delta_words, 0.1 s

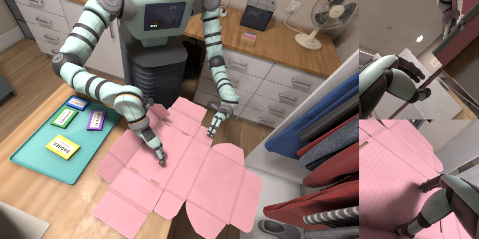R -10 586 285, 1 100 -2, 69 -2 -73, 81, tips 14 -7 102, 18 88 105, 3 90 105. L 205 594 377, -40 54 -74, 25 84 48, 21, tips 13 -24 104, 18 -56 105, 4 -59 105. Base. Camera 1439, 11 80 59, 99 -14 0

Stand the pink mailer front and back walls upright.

R left 1 down 12 tipaway 1 tipleft 1t495502501i500501499m501498502 L right 1 down 1 near 3 tipaway 0 open 1t500503501i500499500m500502500 B500500500
